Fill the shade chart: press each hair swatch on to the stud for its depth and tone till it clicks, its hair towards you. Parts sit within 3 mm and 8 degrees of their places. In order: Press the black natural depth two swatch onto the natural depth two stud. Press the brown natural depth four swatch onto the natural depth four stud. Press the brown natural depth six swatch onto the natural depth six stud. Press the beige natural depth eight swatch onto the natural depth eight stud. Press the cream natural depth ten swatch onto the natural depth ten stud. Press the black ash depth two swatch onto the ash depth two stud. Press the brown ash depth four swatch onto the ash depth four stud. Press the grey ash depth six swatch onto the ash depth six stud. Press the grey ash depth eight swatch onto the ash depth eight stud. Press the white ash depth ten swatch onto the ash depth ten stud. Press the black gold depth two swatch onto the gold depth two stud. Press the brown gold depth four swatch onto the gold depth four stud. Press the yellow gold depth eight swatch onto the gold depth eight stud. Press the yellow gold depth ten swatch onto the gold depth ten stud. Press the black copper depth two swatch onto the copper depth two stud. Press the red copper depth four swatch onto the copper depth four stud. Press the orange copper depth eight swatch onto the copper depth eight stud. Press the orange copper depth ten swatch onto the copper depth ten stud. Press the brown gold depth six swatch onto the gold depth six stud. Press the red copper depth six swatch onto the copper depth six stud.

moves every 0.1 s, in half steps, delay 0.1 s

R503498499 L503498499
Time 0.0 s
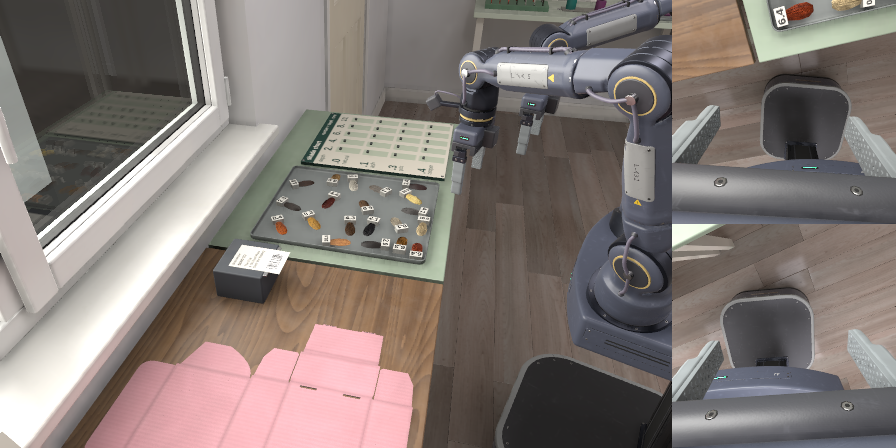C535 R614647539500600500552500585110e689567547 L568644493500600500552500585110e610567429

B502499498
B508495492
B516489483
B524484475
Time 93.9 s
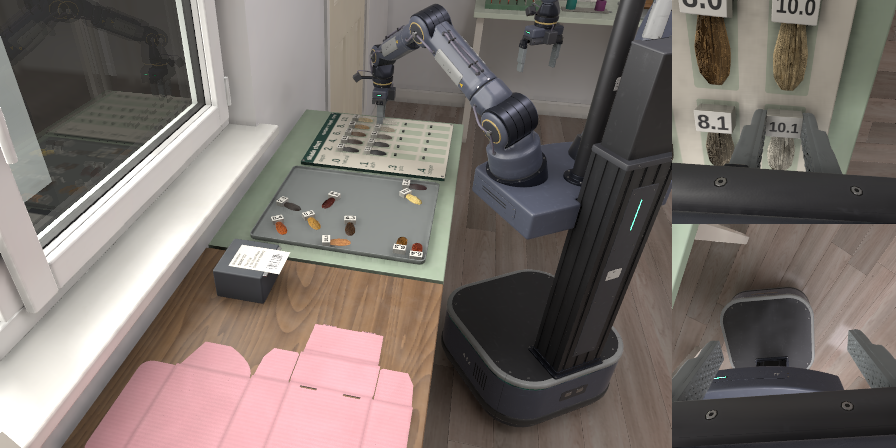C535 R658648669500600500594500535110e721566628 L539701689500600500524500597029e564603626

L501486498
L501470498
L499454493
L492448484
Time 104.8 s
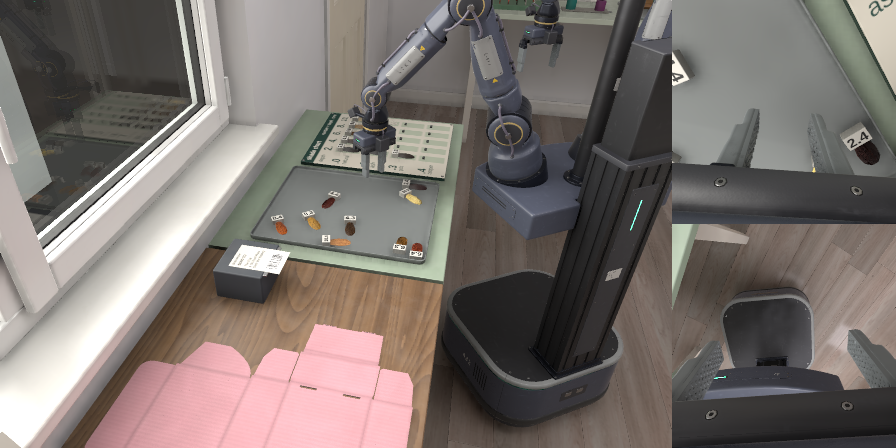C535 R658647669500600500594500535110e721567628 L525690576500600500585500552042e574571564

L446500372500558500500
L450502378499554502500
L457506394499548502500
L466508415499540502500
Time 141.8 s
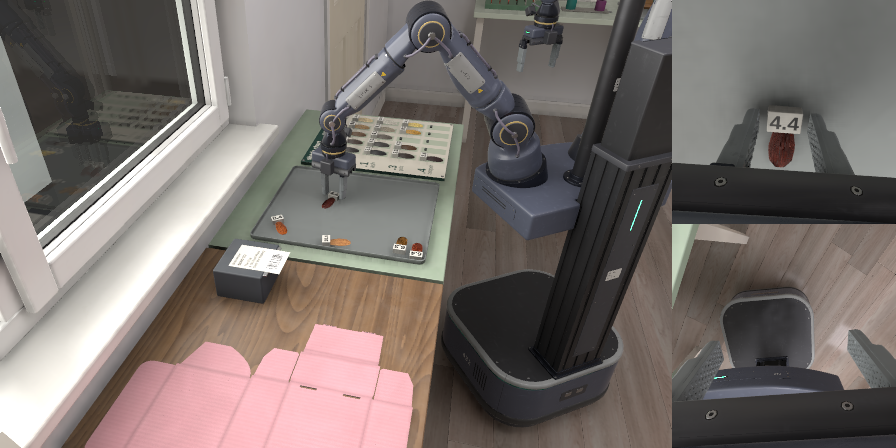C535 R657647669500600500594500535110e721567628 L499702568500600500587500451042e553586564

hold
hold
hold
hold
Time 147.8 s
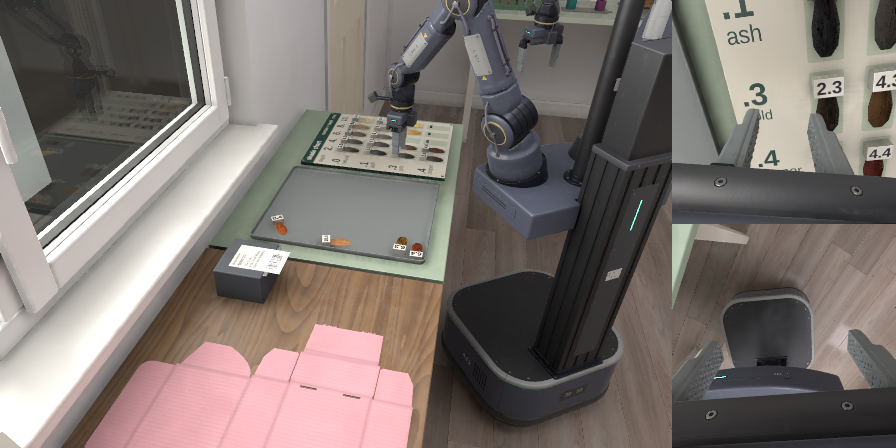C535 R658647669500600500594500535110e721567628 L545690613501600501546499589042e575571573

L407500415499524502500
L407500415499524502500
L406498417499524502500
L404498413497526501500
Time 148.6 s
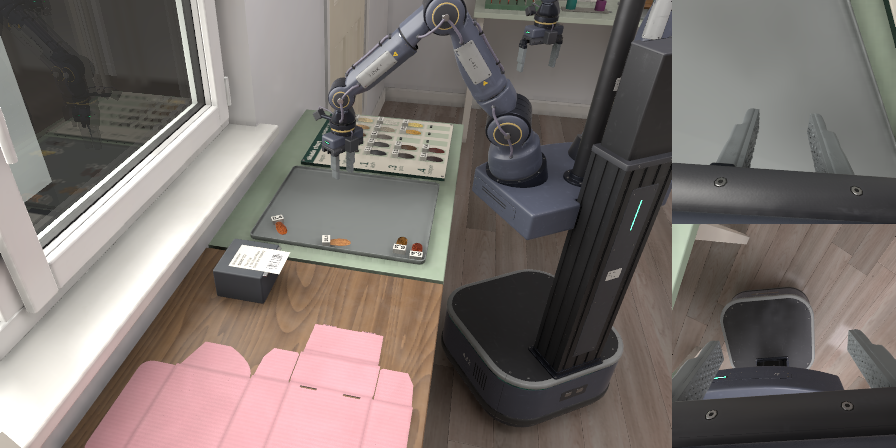C535 R657647669500600500594500535110e721567628 L502690575501600500575499566042e560579569

L406498417499524502500
L407498415499524502500
L408500417499524502500
L409502420499524502500
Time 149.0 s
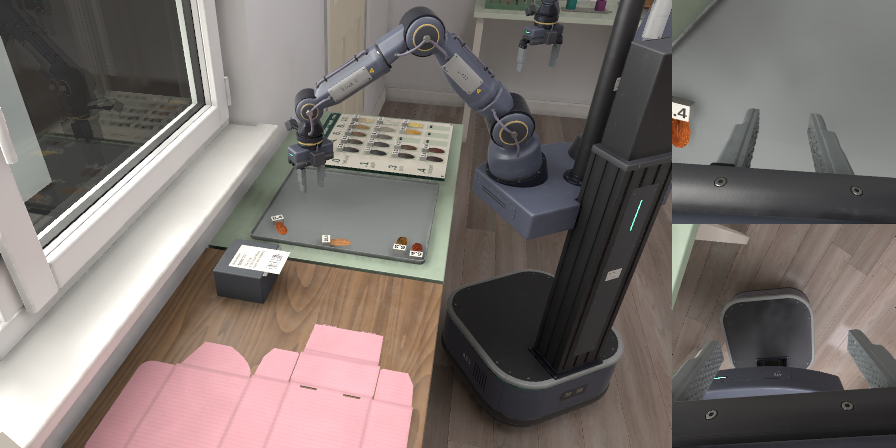C535 R657647669500600500594500535110e721566628 L482690557501600500586499551042e548591564

L419504428501520503500
L435506441501516503500
L459506462499510502500
L482504482
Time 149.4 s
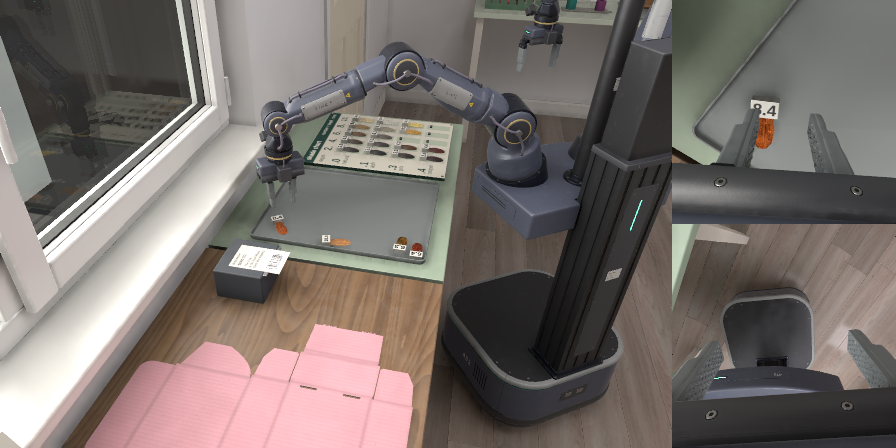C535 R657647669500600500594500535110e721566628 L464692542500600500593499537042e537609557

L493498495499502502500
hold
hold
hold
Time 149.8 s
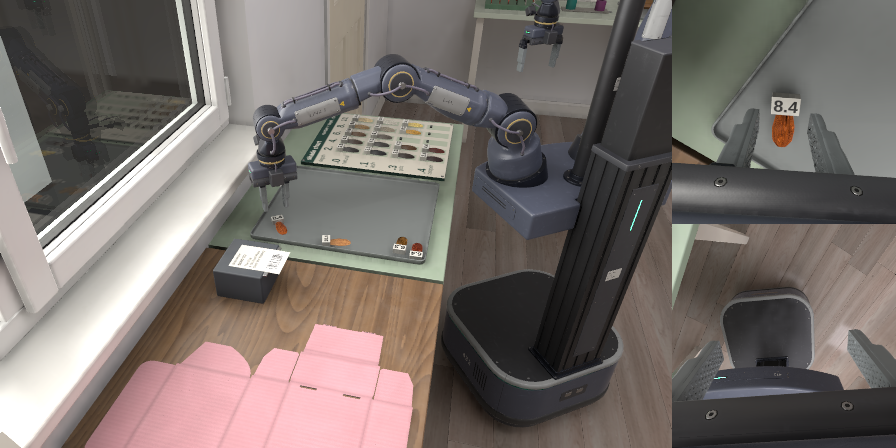C535 R657647669500600500594500535110e721566628 L462692539500600500594500535042e535613556

hold
hold
L503496499
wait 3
L504512502
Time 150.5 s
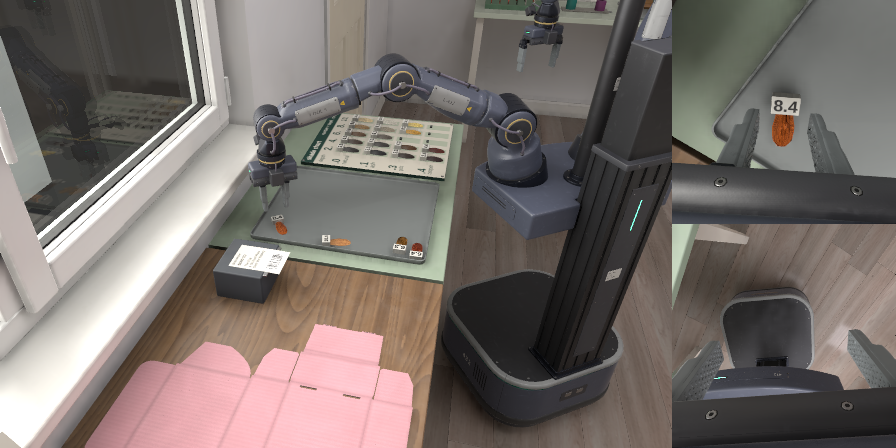C535 R657647669500600500594500535110e721566628 L462692539500600500594500535042e535613556

L504526502
L504536500
L503538499
L503532499
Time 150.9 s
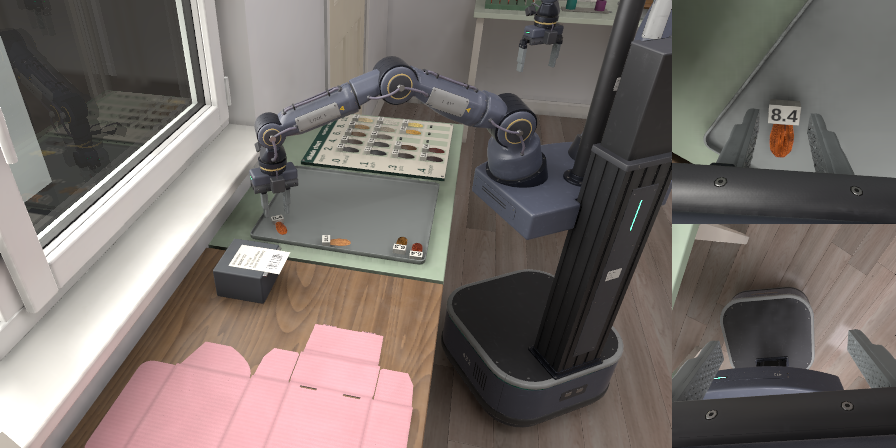C535 R657647669500600500594500535110e721566628 L462698539500600500594500535042e535614556

L503522499500500500480
L503510499
hold
hold
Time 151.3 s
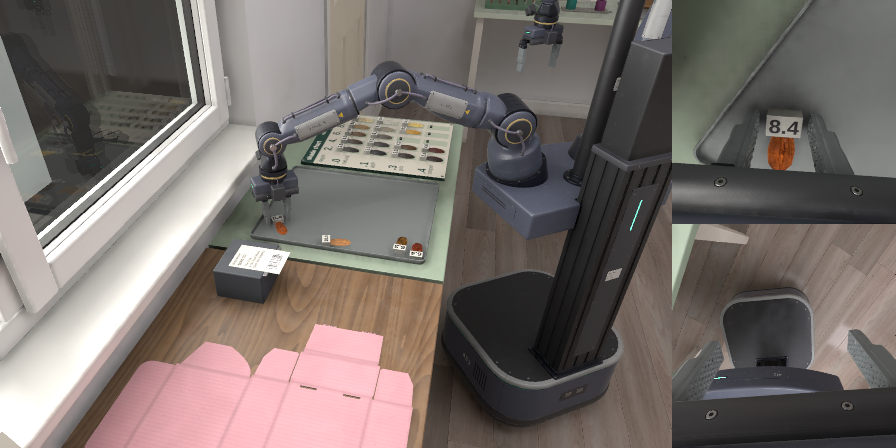C535 R657647669500600500594500535110e721566628 L462703540500600500594500535042e534617556

hold
hold
hold
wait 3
L502494501
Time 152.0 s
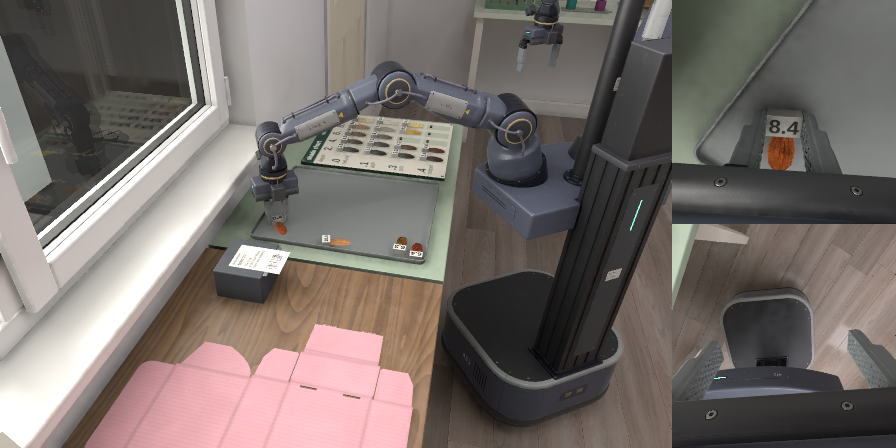C535 R657647669500600500594500535110e721566628 L462703540500600500594500535030e534617556

L502482501
L503466499500500500490
L507448503500498500500
L514440512502496501500
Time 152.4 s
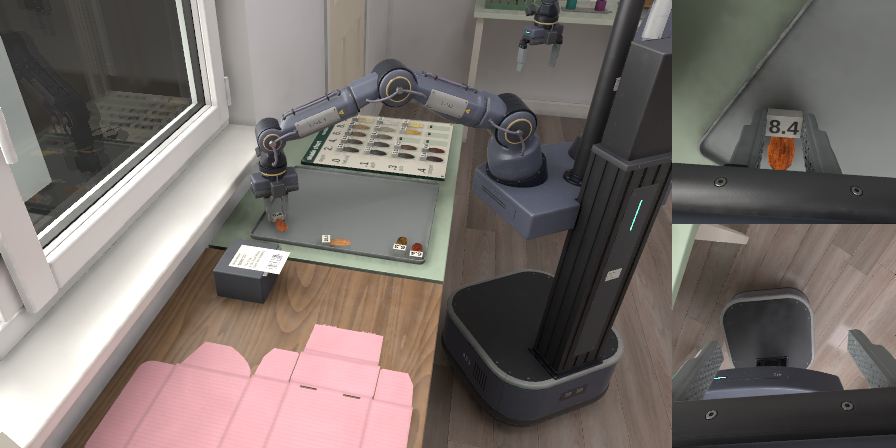C535 R657647669500600500594500535110e721566628 L462699540500600500594500535029e534615556

L534454533500492500500
L555476557500488500500
L574490578500484500500
L588496587500480500500
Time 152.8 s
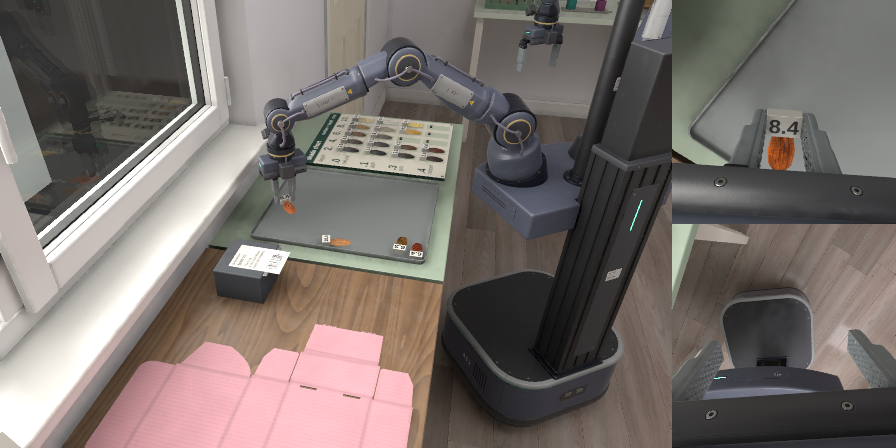C535 R657647669500600500594500535110e721566628 L469690547500600500591500541029e541602560

L593498594500478500500
L598498598501478498500
L595498597501478498500
L596498599501478498500
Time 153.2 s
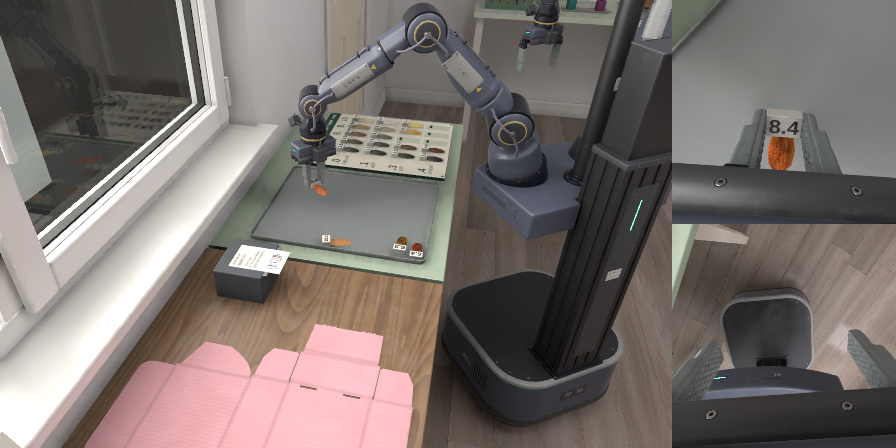C535 R658647669500600500594500535110e721566628 L488690567499600500584501555029e552586567

L598498600501478498500
L598498600501478498500
L596498599501478498500
L595498597500478500500
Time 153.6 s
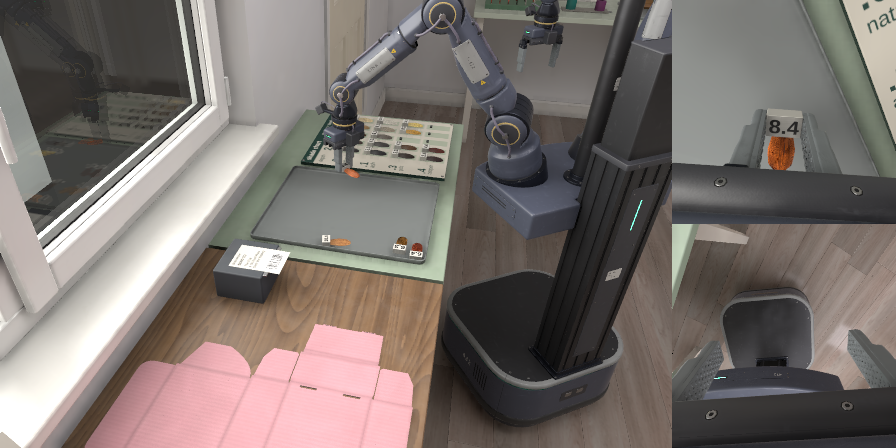C535 R657647669500600500594500535110e721566628 L508690589500600500574500568029e563578572

L598498600500476500500
L596496599500476500500
L595498597501478498500
L595498597503478499500
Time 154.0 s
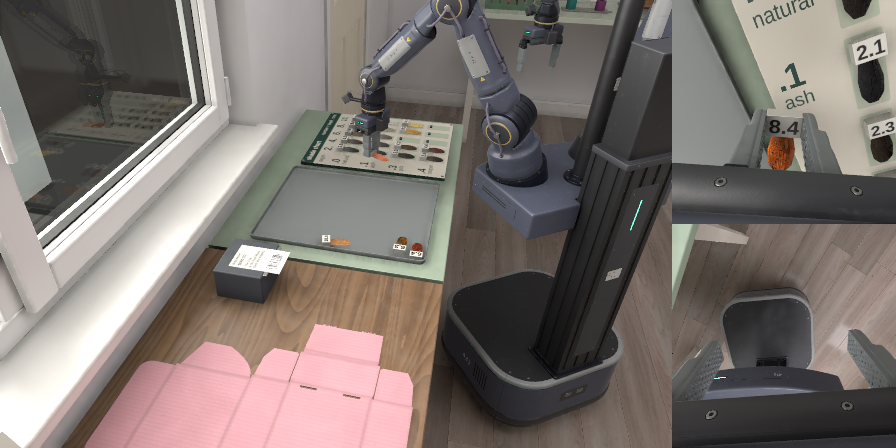C535 R658647669500600500594500535110e721566628 L529690611499600499561501579029e569574577

L593498596502478501500
L593498596500478500500
L593500596501478498500
L594500599501476498500
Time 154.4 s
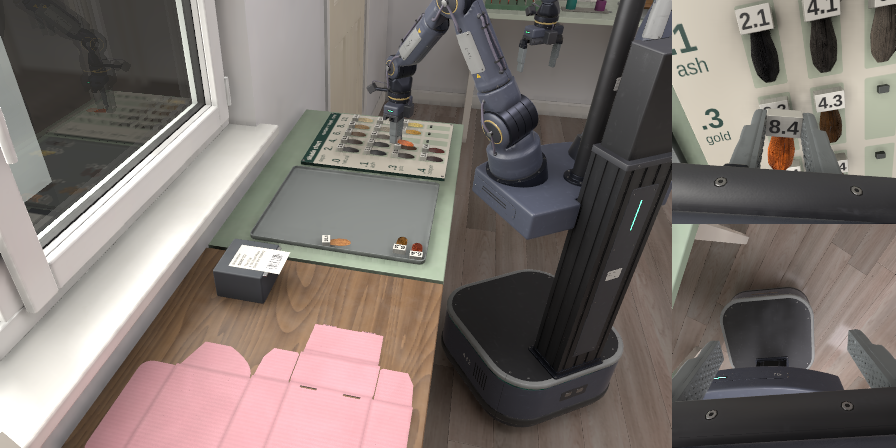C535 R658647669500600500594500535110e721566628 L549690633499600500547501588029e573573586

L594502599501476498500
L593506596502478501500
L579514582502482501500
L562522564503486499500e518522561
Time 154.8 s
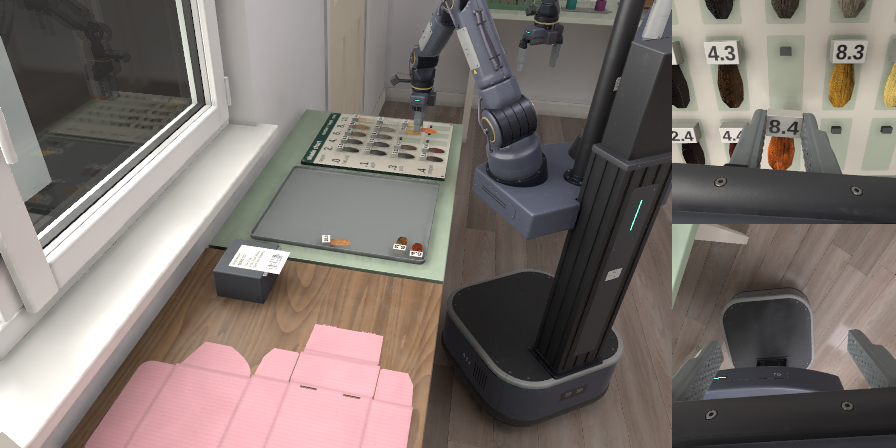C535 R658647669500600500594500535110e721566628 L569691654500600500532501595029e578575601

L540520540501490498500e509520541
L518510518e506512522
L508502507502498501500e503504510
hold
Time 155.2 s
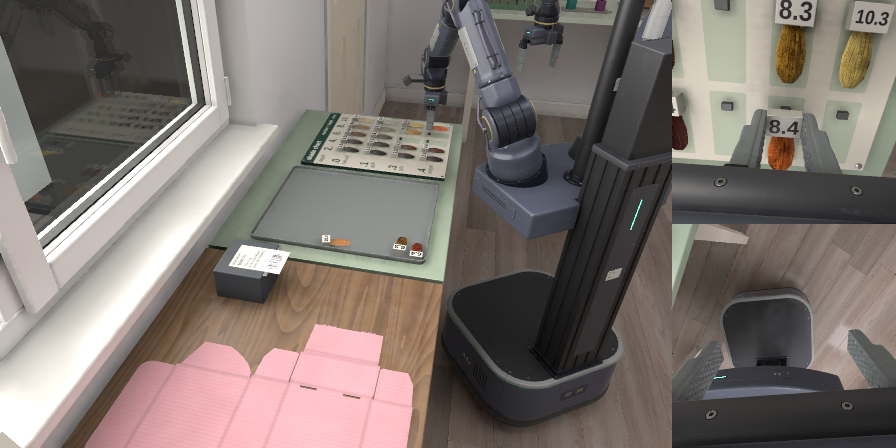C535 R658647669500600500594500535110e721567628 L578695664500600500524500597029e582579611

hold
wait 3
L499500497
hold
hold
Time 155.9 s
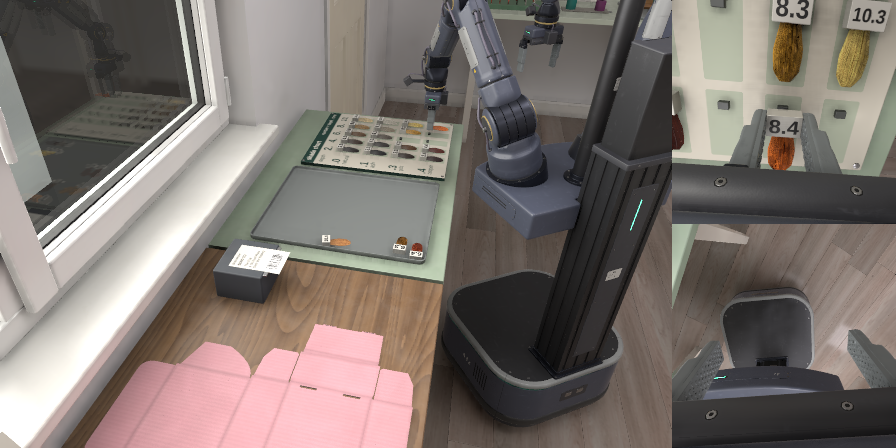C535 R658647669500600500594500535110e721567628 L579695664500600500524500597029e581579611

hold
L501510498
L501520498500502500500
L499522497
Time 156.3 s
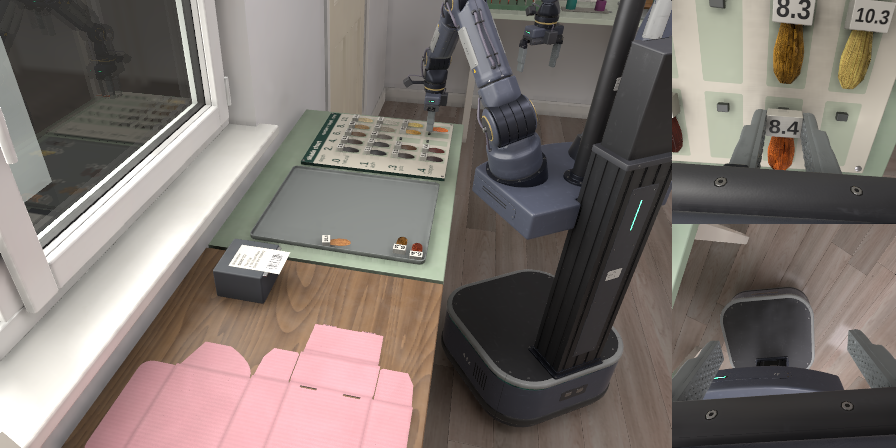C535 R658647669500600500594500535110e721567628 L578697664500600500524500597029e581579612

L501520498
L501516498
L501512498
hold
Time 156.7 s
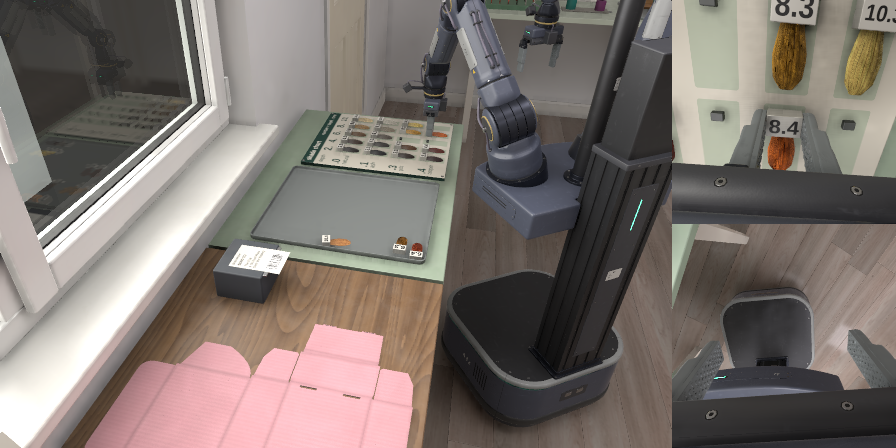C535 R658647669500600500594500535110e721567628 L578701664500600500525500597029e581581615

L501506498
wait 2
L501504498500500500515
L501500498500500500509
hold
L501498498
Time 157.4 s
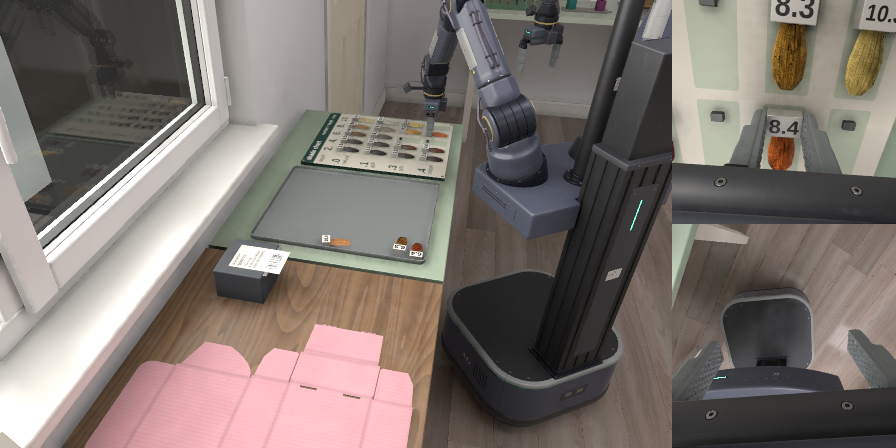C535 R658648669500600500594500535110e721567628 L578701664500600500525500597029e581581615

L501486498
L499470497
L496456494
L492448484
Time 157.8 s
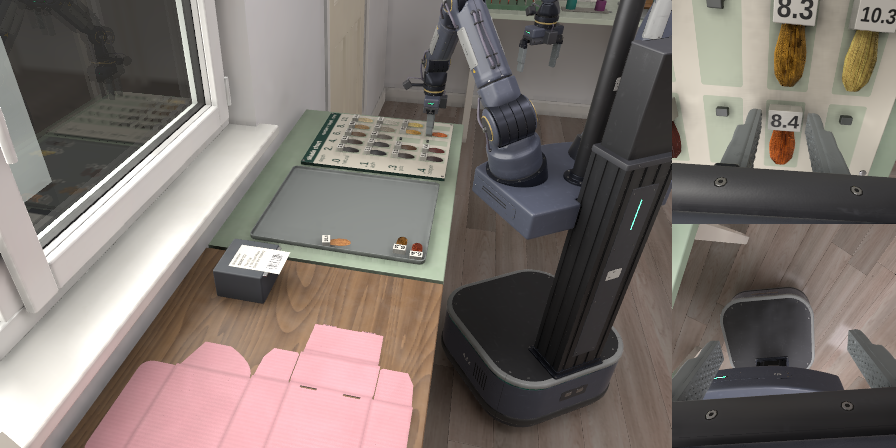C535 R658647669500600500594500535110e721567628 L578697664500600500525500597038e581580613

L478462459500498500500
L463480431500496500500
L448494405500494500500
L437498390498494499500
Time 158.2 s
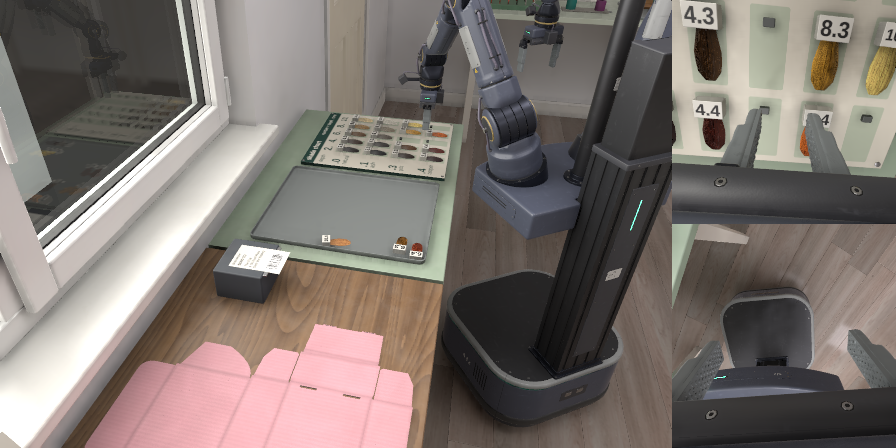C535 R658647669500600500594500535110e721567628 L572690653500600501523499597038e580575602

L435498383498494499500
L434498380500494500500
L435500383499494502500
L432500380499494502500
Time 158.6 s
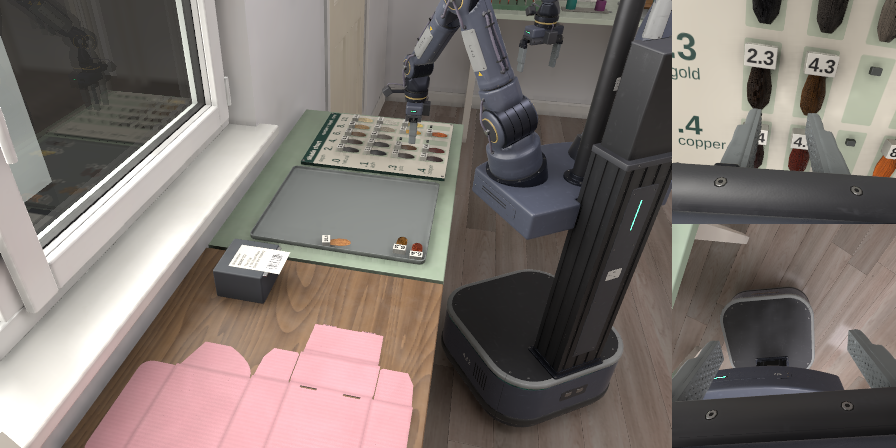C535 R658647669500600500594500535110e721567628 L558690628500600501519499598038e577571584

L432498380500494500500
L432498380498494499500
L435500383497494501500
L433500382499494502500
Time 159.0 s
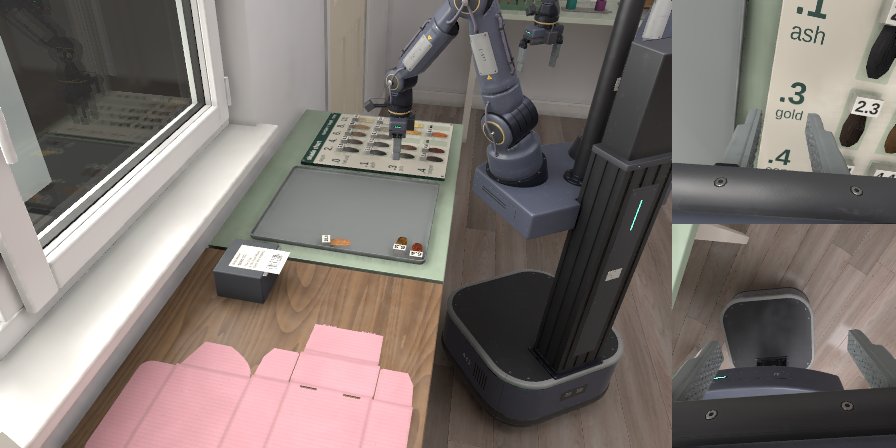C535 R658647669500600500594500535110e721567628 L543690602500600500514500599038e578569571

L433498382500494500500
L433498382498494499500
L433500382497494501500
L432500380499496502500
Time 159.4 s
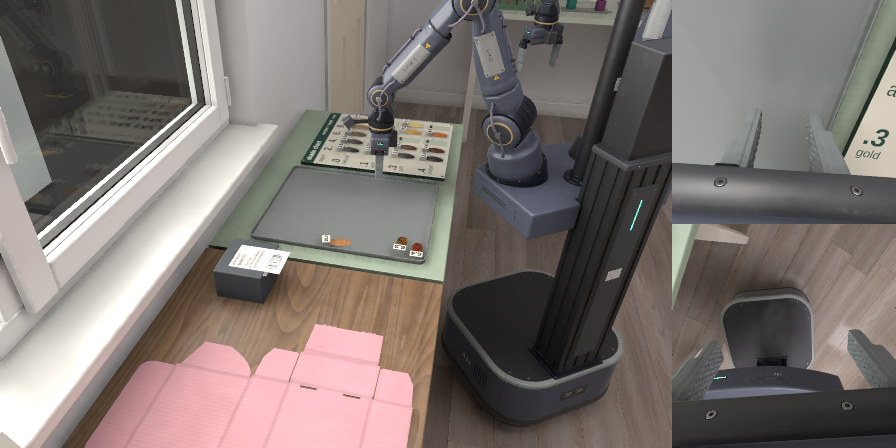C535 R658647669500600500594500535110e721567628 L528690577501600500509500600038e577570567

L433498382499496502500
L434498380499494502500
L434498380500494500500
L434500380500494500500
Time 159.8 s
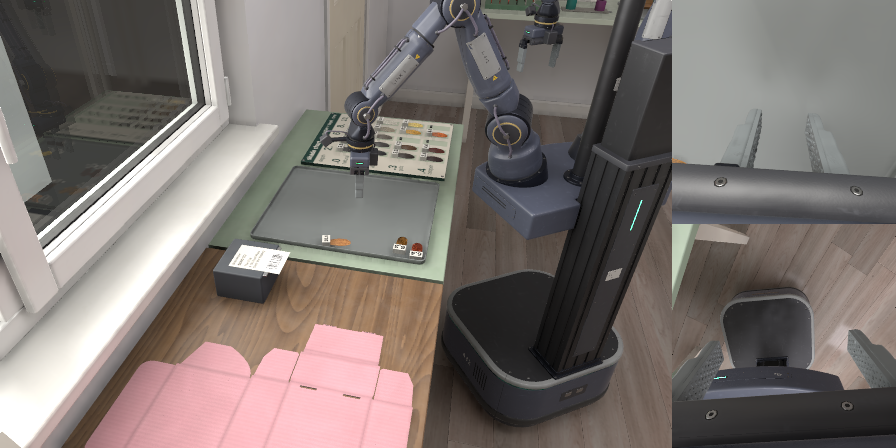C535 R658647669500600500594500535110e721567628 L514690551500600500505500600038e567575568

L435502385499494502500
L437502388499496502500
L446504400499496502500
L458508423499496502500
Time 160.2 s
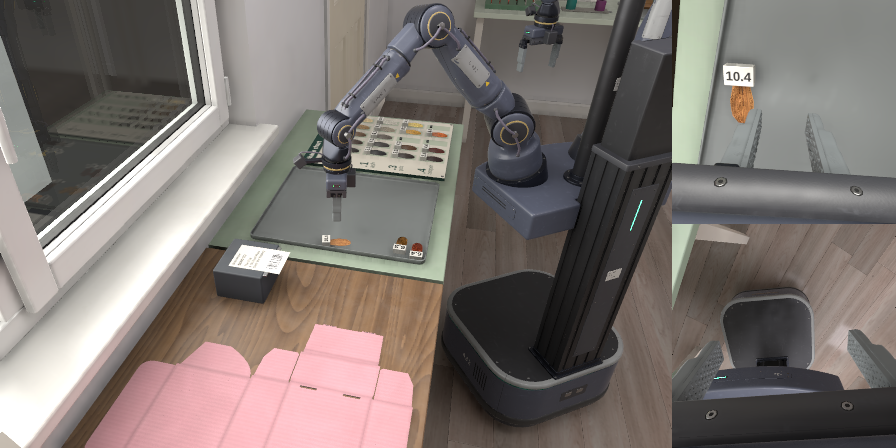C535 R657647669500600500594500535110e721567628 L499691526500600501501499600038e553586564

L473506450
L488502476
L497500490500498500500
L501500498
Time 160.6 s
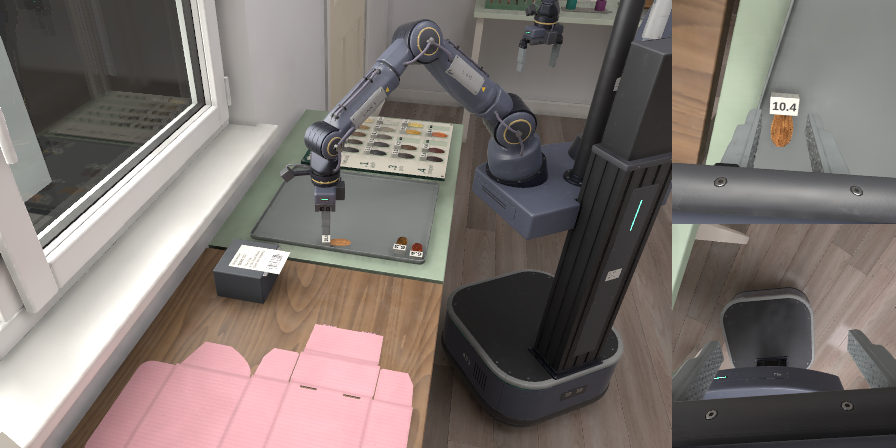C535 R657647669500600500594500535110e721567628 L494692516500600500500500600038e547594559

hold
hold
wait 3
L504498502
hold
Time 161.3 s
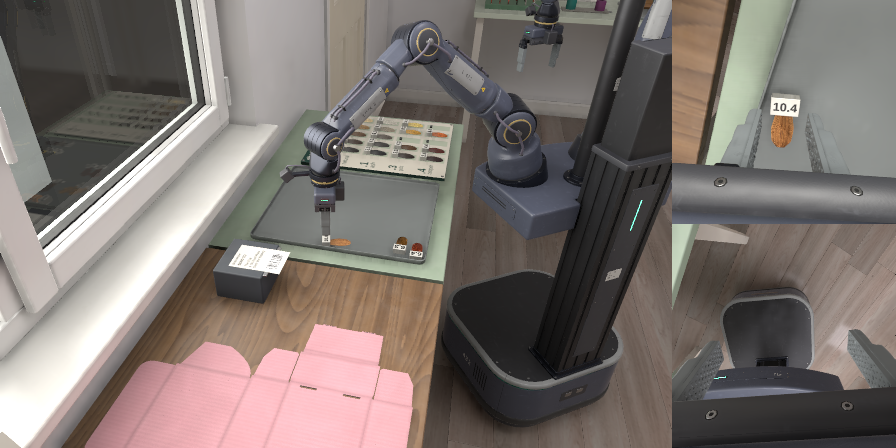C535 R657647669500600500594500535110e721567628 L494692516500600500499500600038e546594558

hold
L503498499
hold
L503506499
L503518499
L502530501
